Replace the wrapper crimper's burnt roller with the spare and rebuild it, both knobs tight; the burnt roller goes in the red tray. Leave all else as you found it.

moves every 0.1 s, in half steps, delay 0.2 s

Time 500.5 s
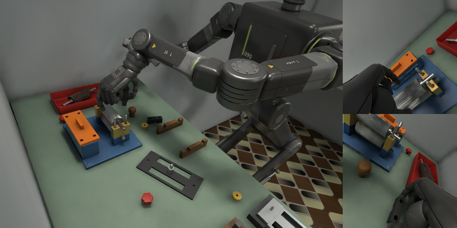C537 R468629455505600493420500440035t515512624i515579626m506544570r490540562l479540556e533601531 L468601399502600497583500555041t515491624i514415626m506456569r490459560l478460554e547552362

R502458499t501519497m500500497r500500497l500500498 L597494557509522503500r500501503l500501504
R499440496 L597516557509522503500r500500502l500500502e520522469
R496418483m500500497r500501498l500501498 L592542553509520503500r500500502l500500501e519530478
R492404471 L581560547507518503500r500499502
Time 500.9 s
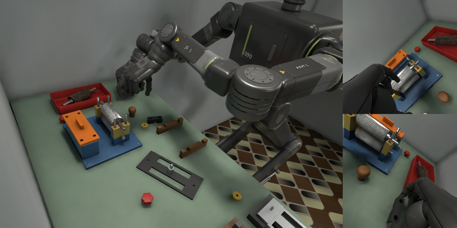C537 R468623455505600494420500440035t515512625i515579626m506544567r491540559l479540554e531600531 L485597410499600502590500543048t515496624i515411626m506456574r490461564l479461559e551551353

R488402455 L564580536506514501500
R484412438m500501498r499501499l500501499 L544586525506510501500
R478430423500498500500 L525574512
R476444412 L512556504
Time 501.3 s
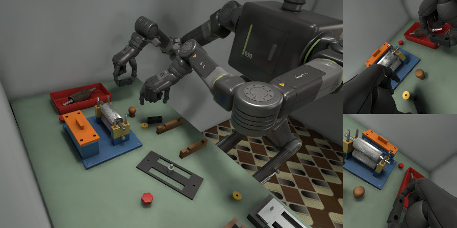C537 R466605448505600493420500440034t515512624i515579626m506544564r491541558l479541552e521596525 L499610419497600506594501533048t515496624i515411626m506456574r490460566l478461560e554559350

R475460403500498500500r500501499l500501499 L506530501500502500500e502512503
R472472400 Le498500501
R472486400
R475496408498498501500
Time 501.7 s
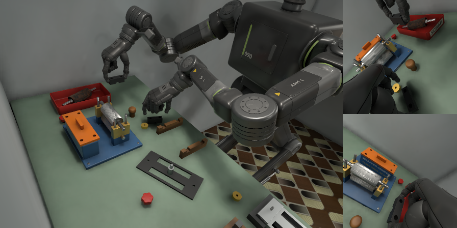C537 R461596429505600494421501439035t515512624i515579626m506545563r490542556l478542551e508592507 L501620420497600507595500531048t515496624i515411626m506456574r490460566l478461560e557567350

R481502426
R487504446
R495504472
hold
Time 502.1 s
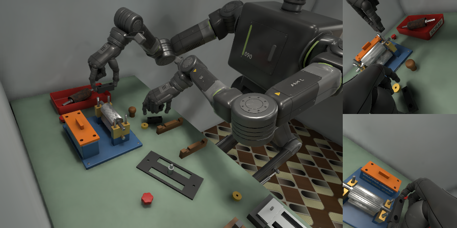C537 R455595412506600494421501438035t515512624i515579626m506545563r490542556l478542551e503588490 L501620420497600508595500531048t515496624i515411626m506456574r490460566l478461560e556566350

hold
hold
R502498499501500502500
hold
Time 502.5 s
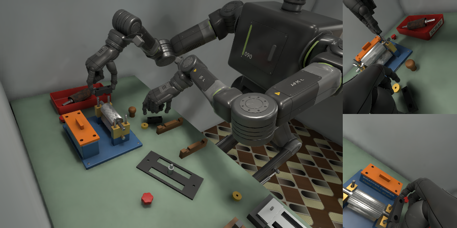C537 R455596410505600493421500438035t515512624i515579626m506545563r490542556l478542551e503588487 L501620420497600508595500531048t515496624i515411626m506456574r490460566l478461560e556566350

hold
R503502501 L502504499
R502508499498500501500 L502512499
R500512500 L502522499
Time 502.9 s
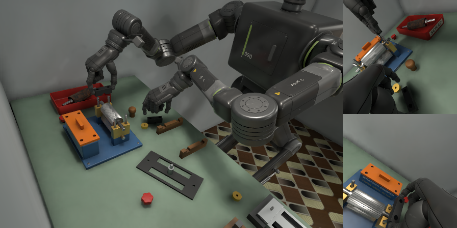C537 R455596410505600494421500438035t515512624i515579626m506545563r490542556l478542551e503588487 L501620420497600508595500531048t515496624i515411626m506456574r490460566l478461560e556566350

R502512499 L502526499
R503508501 L502530499
R504508499 L503530501
R502504499 L503522501
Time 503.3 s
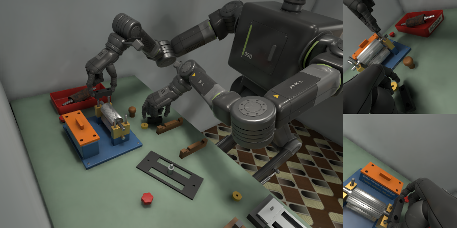C537 R455598410504600493421499438035t515512624i515579626m506545563r490542556l478542551e504589488 L501625420497600508595500531048t515496624i515411626m506456574r490460566l478461560e557569351

R502500499
hold
hold
R503500501
R501506502
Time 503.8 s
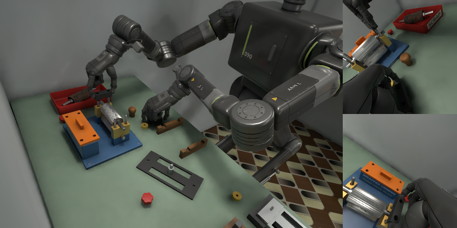C537 R455600410504600493421499438035t515512624i515579626m506545563r490542556l478542551e504590488 L501629420497600508595500531048t515496624i515411626m506456574r490460566l478461560e558571351

R501516502
R501524502
R501526502
R501522502
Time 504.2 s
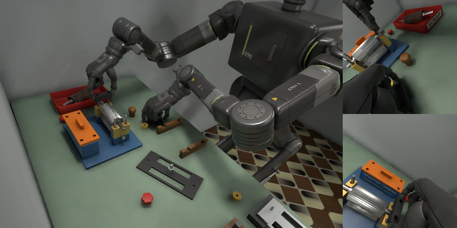C537 R454602410504600493421499438035t515512624i515579626m506545563r490542556l478542551e505591489 L501629420497600508595500531048t515496624i515411626m506456574r490460566l478461560e558571351

R502518499
R502514499
hold
hold
